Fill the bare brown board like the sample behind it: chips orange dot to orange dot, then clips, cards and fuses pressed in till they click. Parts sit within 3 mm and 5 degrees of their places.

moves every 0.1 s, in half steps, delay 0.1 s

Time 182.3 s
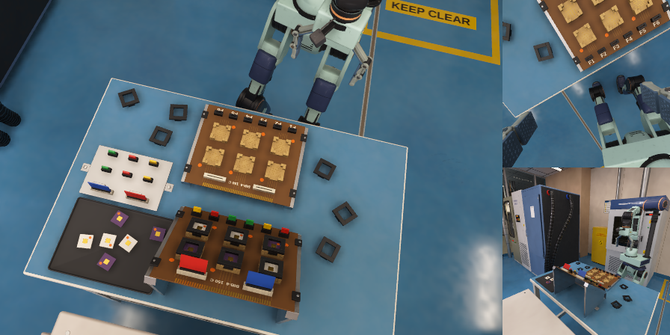C565 R557692404500600501412500547138e568607489

hold
R499492498498500501500
R496478495497500502500
R490454487492500503500
R481428479488500507500
R473402468485500509500
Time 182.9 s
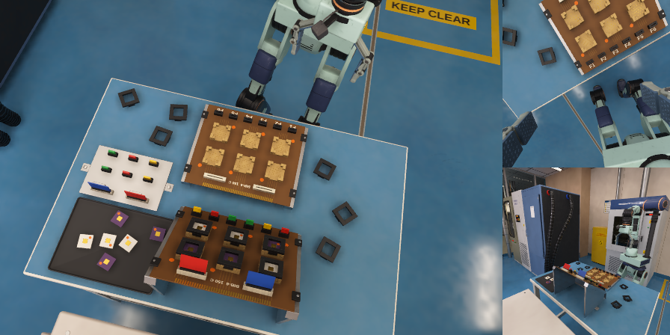C565 R556685402498600497412500547138e568607491

R469388463483500508500
R467384460485498507500
R465382459485498509500
R468390462485500509500
R473408468486500508500
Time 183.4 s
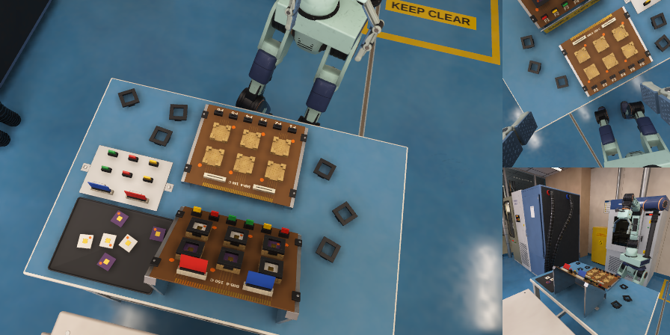C565 R548654391490598482411500547138e568607489

R479434476489500506500
R487462483
R494484489
hold
hold
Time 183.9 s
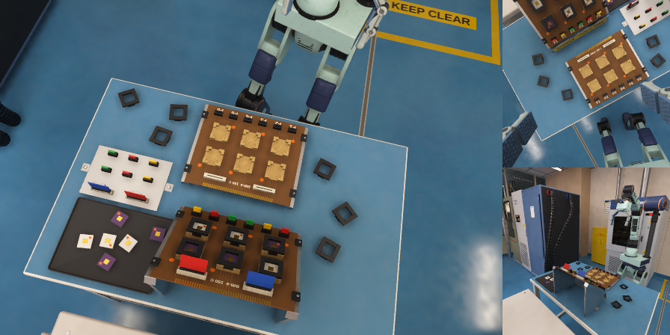C565 R544642386487596476412500547138e567608483

hold
B501499501
B504496502
B507491505
R497500500 B511486507
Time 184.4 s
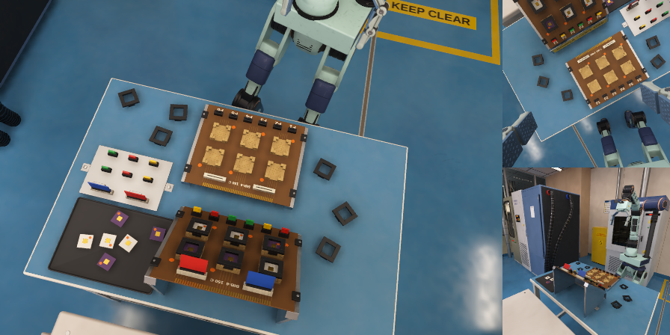C565 R543641386487596476411500546138e567608483

B515482510
B519479512
B522476514
B524472516
B527469517
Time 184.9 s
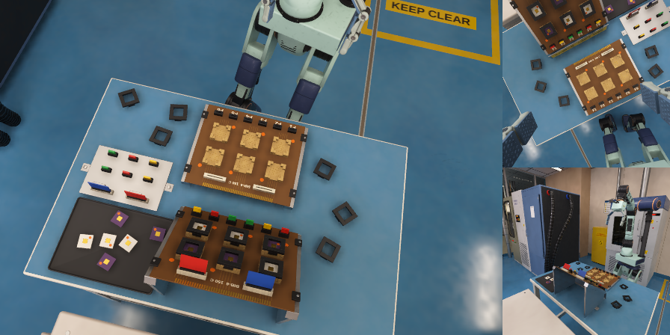C565 R534641382488596475409500543138e555608480

B529466519
B531465520
B532464521
B533463521
B532462521
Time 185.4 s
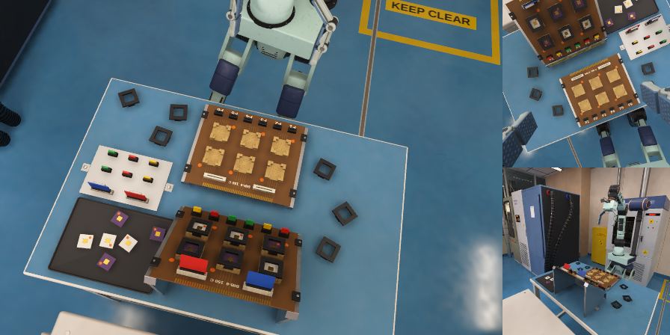C565 R519641373490596474407500536138e533608473

B532463521
B532464520
R502500499 B532464520
B530466519
B527468518
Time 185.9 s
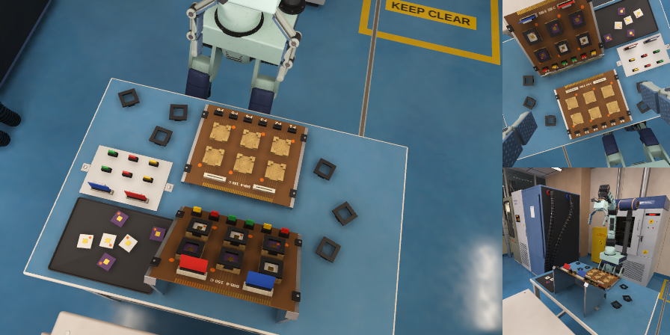C565 R504642363492596474404500528138e510608463

B525471516
B522474515
B520478513
B516481511
B513485508
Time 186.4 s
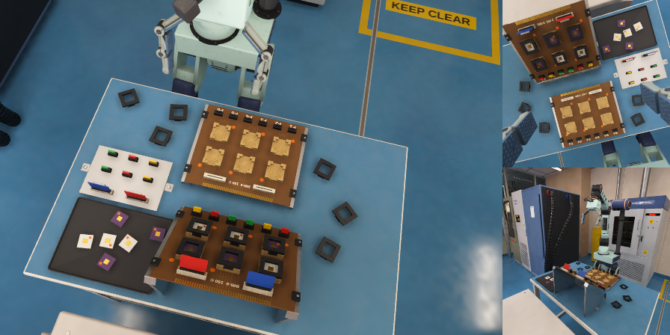C565 R494641355494596473403500523138e493608455

B509489506
B505494504
hold
hold
hold
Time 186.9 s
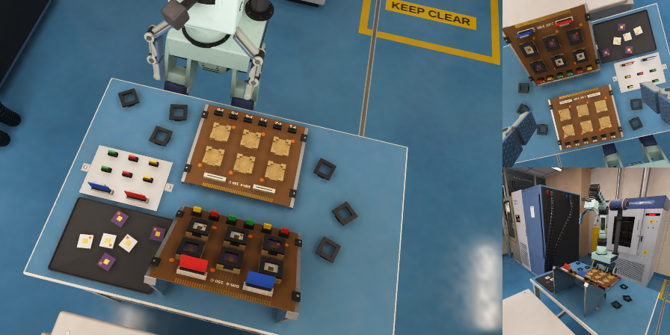C565 R491641352494596473402500521138e488608452

hold
R491510495500500500460
R483524485502502499460
R467546472504504498460
R452568461504504498460
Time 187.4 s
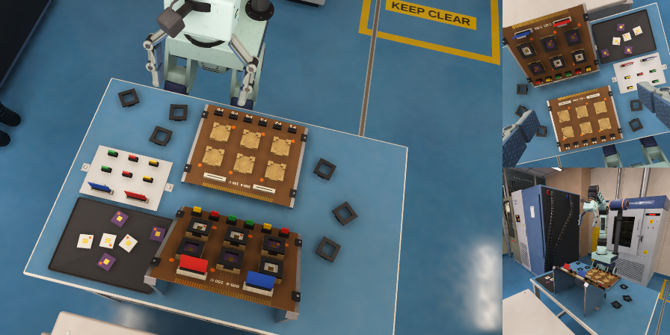C565 R489645350494596474402500522127e488608451

R440586453504504500460
R433592447504506500460
R432596444506508498460
R430596444507510497473
R430596444506510498500
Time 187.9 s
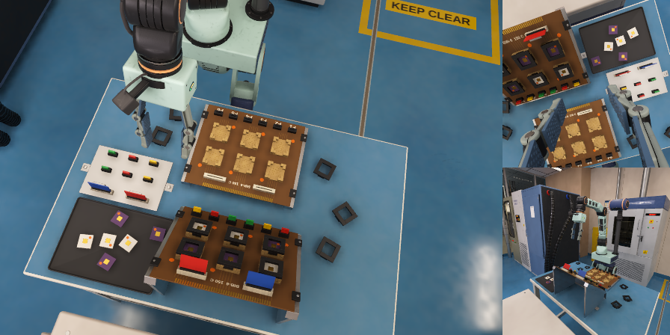C565 R472669337495598480404500528056e487611439

R430598444506508498500
R431598446506508498500
R430598444506508498500
R432596444506508498500
R432596444506508500500
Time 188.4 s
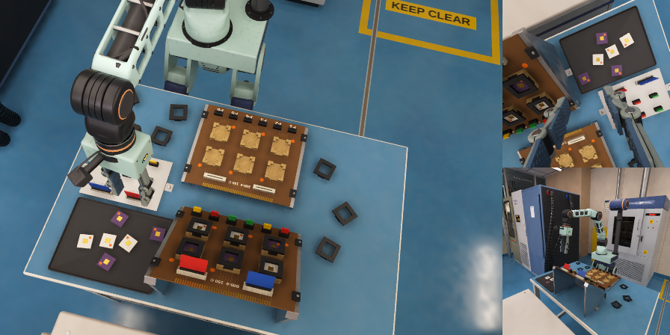C565 R453695322496599488407501536050e482622417

R432596444506510498500
R432598445506510498500
R436602448506508498500
R444610452504508498500
R454618461503508497500
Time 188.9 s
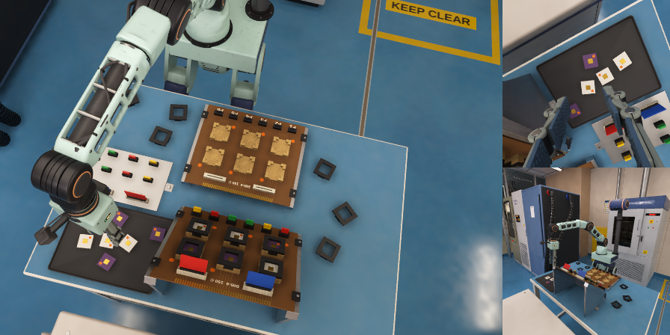C565 R435722308498600495410500543050e470646395

R464618469503506497500
R476612479502504499500
R488602487500504500500
R497570493
R498540496500502500500
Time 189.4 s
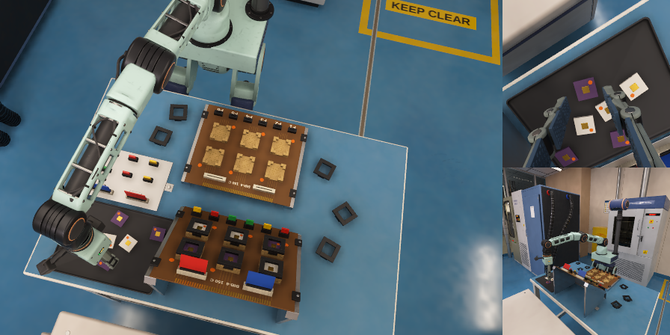C565 R428752302499600499412500548050e461672385

R499518498
hold
hold
hold
R501512497
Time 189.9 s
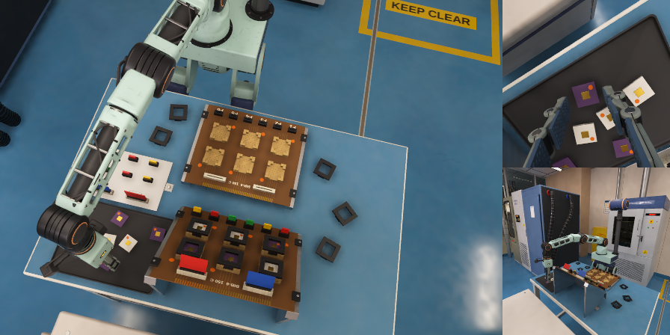C565 R428756302499600499412500548050e460676384

R501520497500498500500
R499524498
R497516499
R499510498
hold
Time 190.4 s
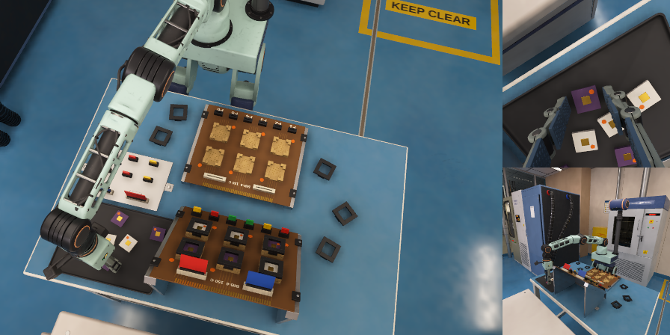C565 R428760301499600499412500547050e460678383

R500500500
R500498500500500500475
hold
hold
hold
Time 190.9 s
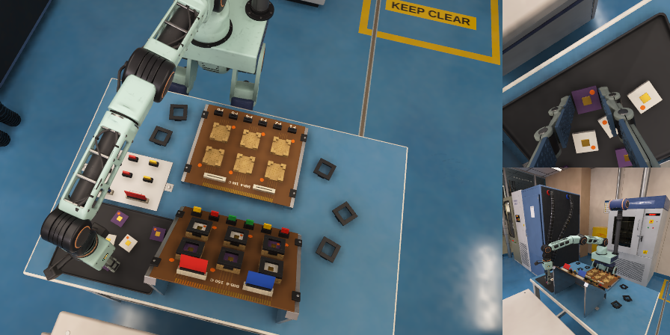C565 R428760301499600499412500547035e460679383

hold
hold
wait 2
R500488500
R502470504
R507446517
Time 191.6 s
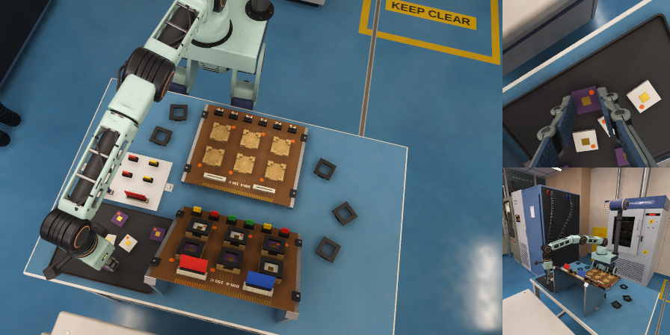C565 R428758301499600499412500547034e460678383

R515432531500498500500
R526438552500496500500
R535458570500496500500e548382543
R541472585502494499500
R552482600503494501500
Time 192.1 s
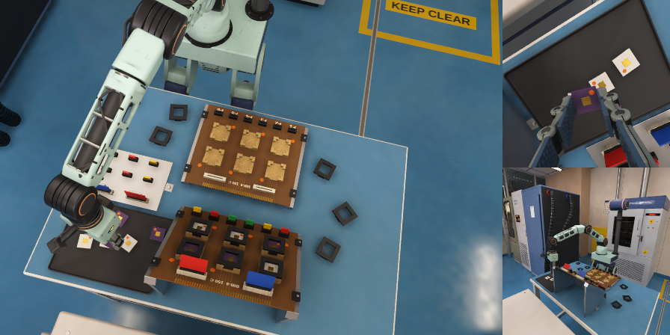C565 R434744314500600497411501545034e468653391

R562490609503492501500
R573490606504492498500
R580492601504492498500
R588492594504490498500
R596490588504490498500
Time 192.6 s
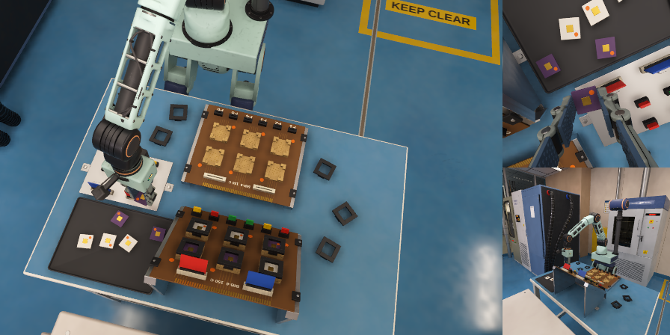C565 R452741342499600497408501538034e480627411

R602490580504492500500
R606492569504492500500
R613490560504492498500
R619490553504492498500
R621490543502490499500
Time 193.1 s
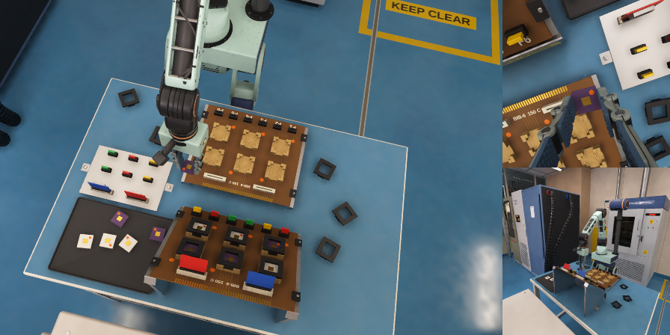C565 R481738361499600498405500530034e489615430

R622496535502490499500
R619506527501492497500
R604524522501494497500
R575546515501496497500
R544556508
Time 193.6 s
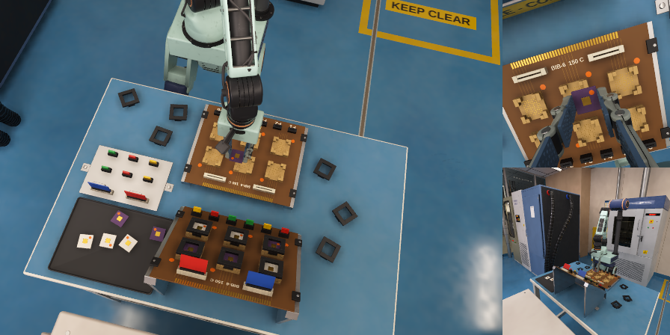C565 R511741369499600499403500523034e497613436

R519548503499498498500
R505530502
R501512502
hold
hold
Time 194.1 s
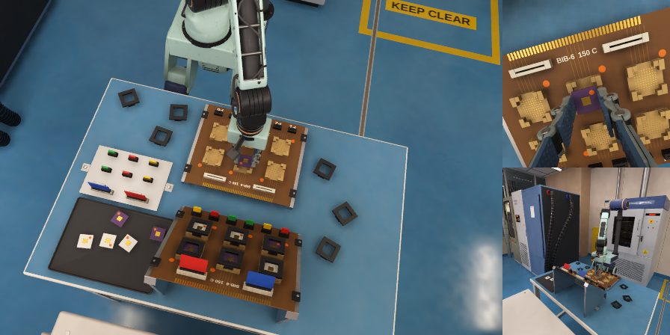C565 R515750370500600498402501522034e501616431

R497502499
R495504498
R497506497
R500508500
R500510500
R500510500
